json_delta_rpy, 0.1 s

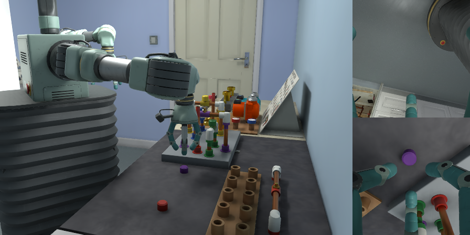R 342 -354 85, 0 0 -100, 55 84 0, 44, tips 0 -30 147, 26 15 147, -26 15 146. L 334 301 217, 0 0 -100, 0 -100 0, 142, tips 0 82 147, 71 -41 147, -71 -41 147. Base. Camera -196 -1165 441, 51 82 -25, 85 -53 0

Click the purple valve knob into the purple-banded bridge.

{"right": {"position": {"x": 0.0, "y": -0.3, "z": -5.9}}}
